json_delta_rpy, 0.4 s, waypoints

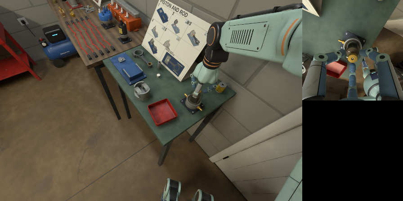R 459 157 113, 0 0 -100, -69 -72 0, 41, tips 0 -28 146, 25 14 147, -25 14 147. Base. Camera 44 233 580, 52 18 -83, 33 -94 0

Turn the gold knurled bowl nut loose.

{"arm": {"position": {"x": 0.0, "y": 0.0, "z": 0.1}, "grip": 0.20, "thumb": {"thumb_x": 0.0, "thumb_y": 7.1, "thumb_z": 0.0}, "index": {"index_x": -6.4, "index_y": -3.8, "index_z": 0.1}, "middle": {"middle_x": 6.4, "middle_y": -3.8, "middle_z": 0.1}}, "base": {"forward": -0.1, "left": 0.0, "turn_left": 0.0}}
